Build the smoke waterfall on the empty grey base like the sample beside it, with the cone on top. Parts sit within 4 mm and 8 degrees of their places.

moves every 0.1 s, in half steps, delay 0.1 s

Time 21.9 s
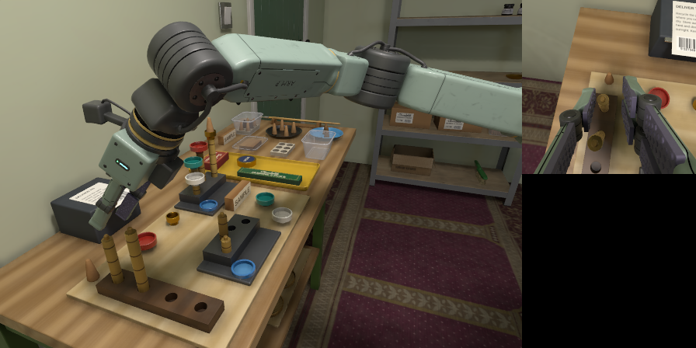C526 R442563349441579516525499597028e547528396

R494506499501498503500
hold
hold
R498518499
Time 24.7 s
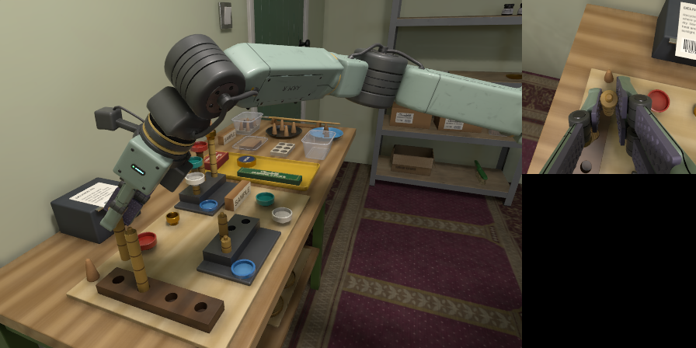C526 R448561354438578507511500599015e553527413

R568452551500462500500e556500596
R571460550499462497500
R569472549499462497500
R568480551500462500500
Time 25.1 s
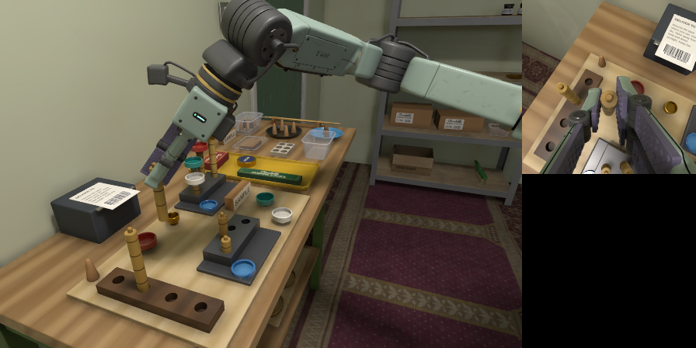C526 R462552363438578491486500599015e565527431

R570494552500460500500
R568518551499462497500
R566540547499464497500
R552566538498472499500
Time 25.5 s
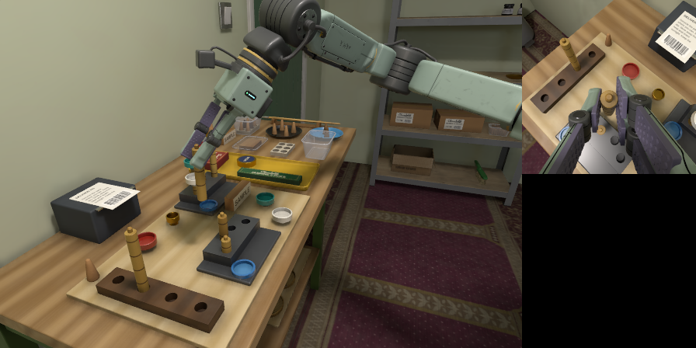C526 R476552374443578476460500592015e578535446

R536582525500480500500
R519576512501488498500
R509556505
R502526501
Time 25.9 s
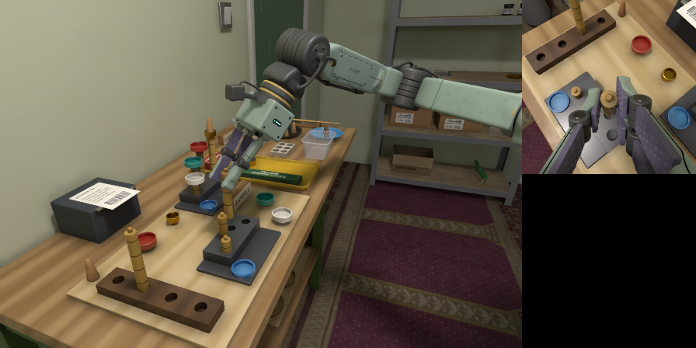C526 R483566378446578468449500586015e584545451

R500510500
hold
hold
R500502500
R500506500
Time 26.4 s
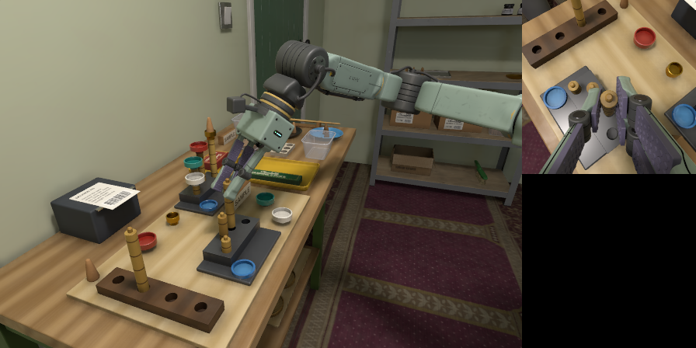C526 R483569378447579468449500586015e584546451

R499510502
R499512502
R500512500
R501512498
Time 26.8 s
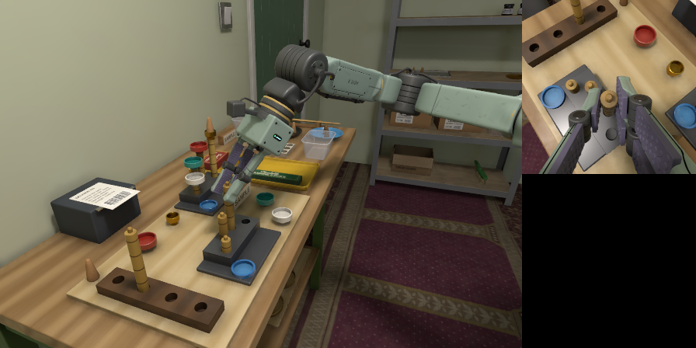C526 R483571378447578468449500586015e585547451

R500512500
R500512500
R500512500
R500512500
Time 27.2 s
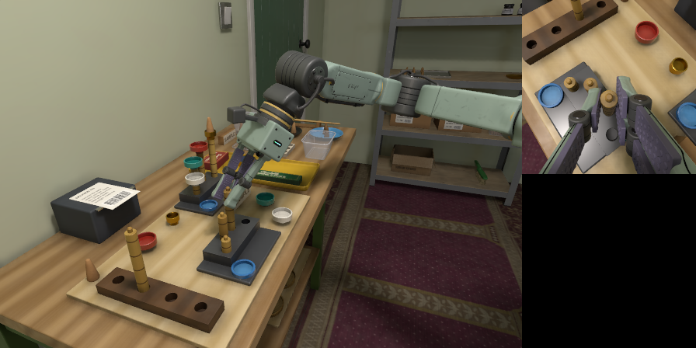C526 R483574378447579468449500586015e585548451

R499510502
hold
R500502500500500500510
R500500500500500500508
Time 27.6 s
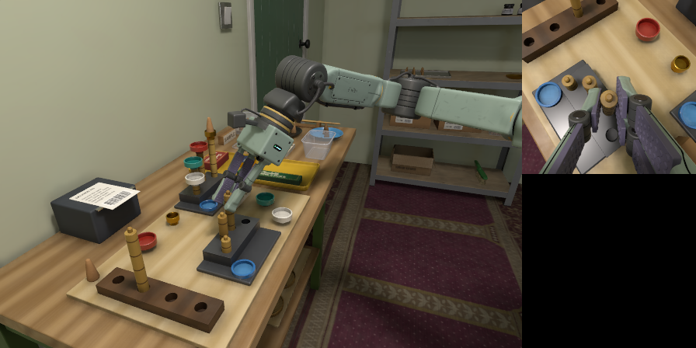C526 R483575378447578468449500586017e585549451

hold
hold
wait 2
R502478501
R500454500
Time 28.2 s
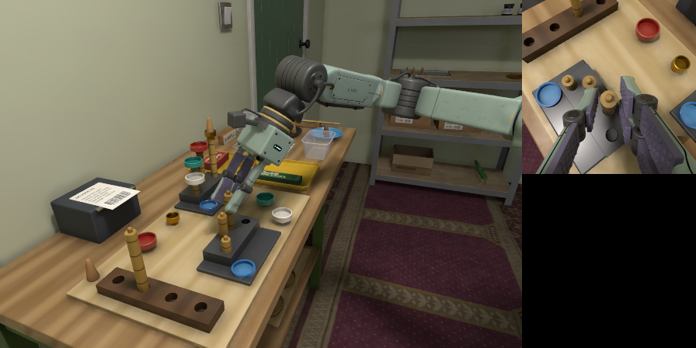C526 R483575378447578468449500586023e585548451

R499436497
R495434493500502500500
R478438473500508500500
R457446448500514500505e442458455
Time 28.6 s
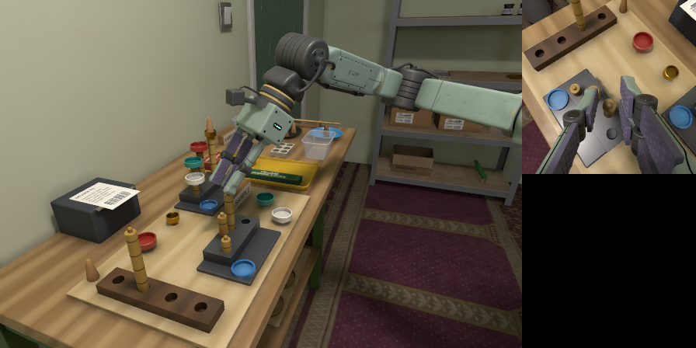C526 R482562378446578469450500586023e582540449

R440462429500520500500
R431474420500524500500
R428484418502524501500
R427492415502524501500
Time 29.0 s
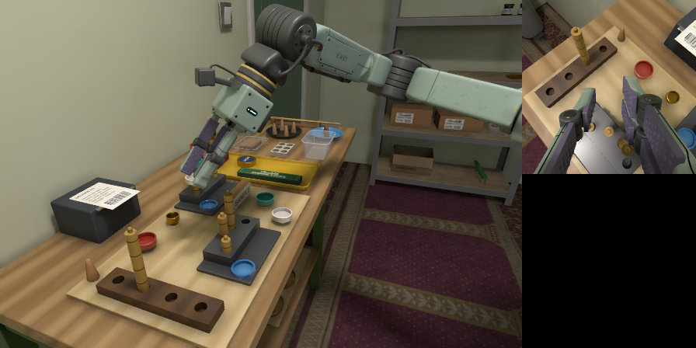C526 R470555363443579477462500593028e566532434

R429502419499524502500
R436508424499524502500
R451516443501518503500
R469520464501512503500
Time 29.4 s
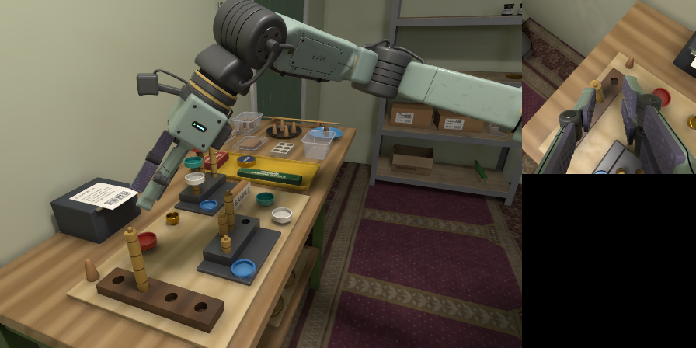C526 R456555347440579486478500598028e555528416

R485516486
hold
hold
R500500500
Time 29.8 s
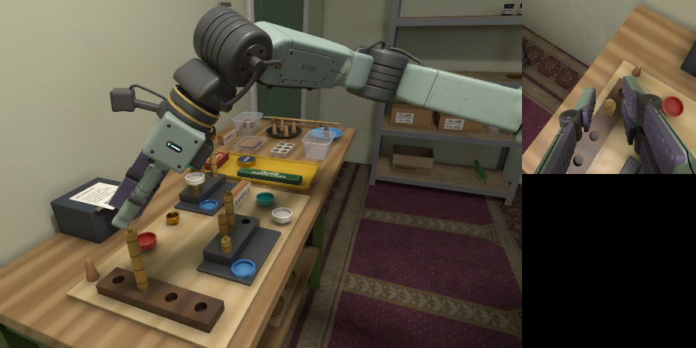C526 R453557344439578489481500598028e553528413

R498504499
R497518501
R499536502
R499546502
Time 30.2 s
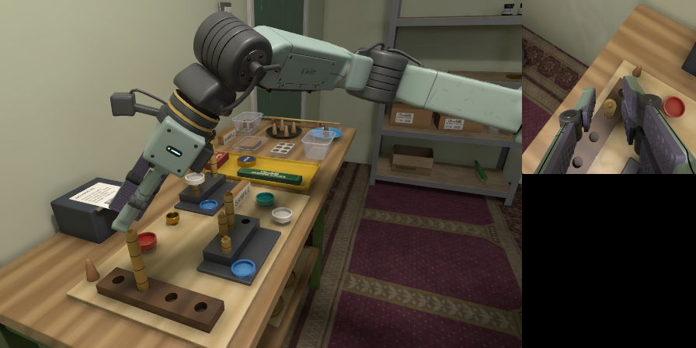C526 R453561344439578489481500598028e553530414

R500546500
R500536500
R500526500500500500493
R500516500
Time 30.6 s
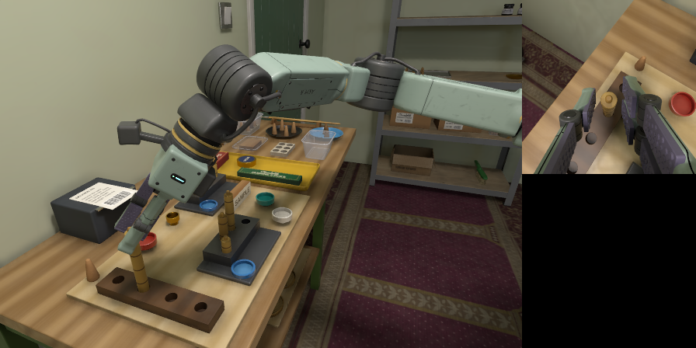C526 R453568344439578489481500598027e553534415

R500508500
hold
hold
R500500500500500500489
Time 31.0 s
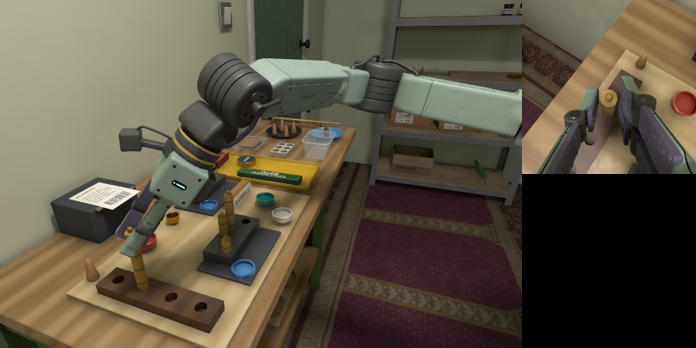C526 R453570344439578489481500598020e553534415

hold
hold
hold
hold
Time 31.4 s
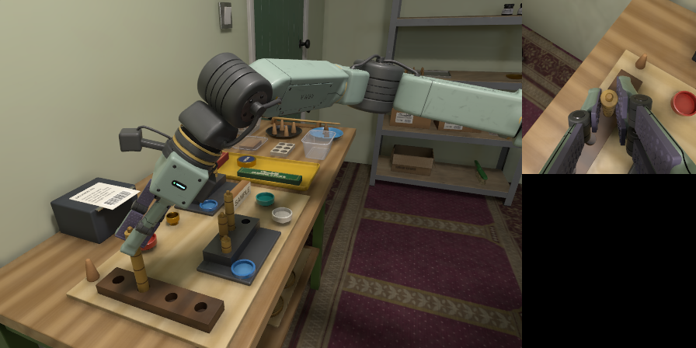C526 R453570344439578489481500598015e553534415

hold
R500484500
R500464500
R504440505
R512426511500502500500
R523416525500506500500
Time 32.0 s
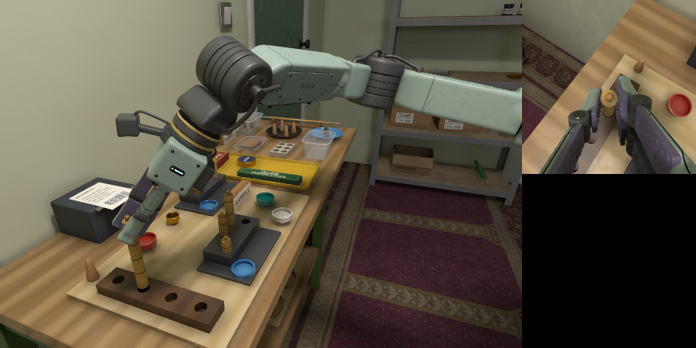C526 R453561345439578489481500598015e554529415

R534412538501508498500
R546414551501510498500
R552426556500510500500
R559440564500512500500e543474552
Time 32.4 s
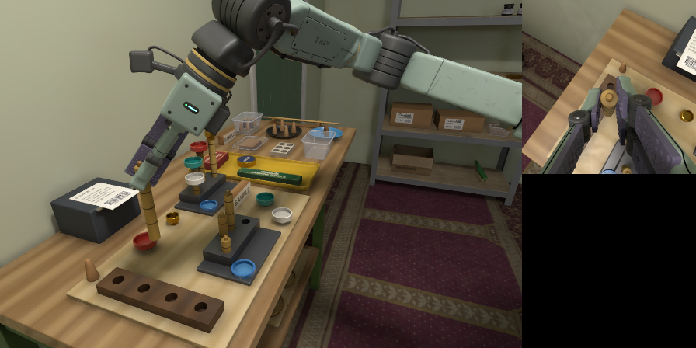C526 R461544353438578493487499599015e560520421

R565450570500514500500
R570464574501514498500
R570484574501514498500
R569512576501514498500
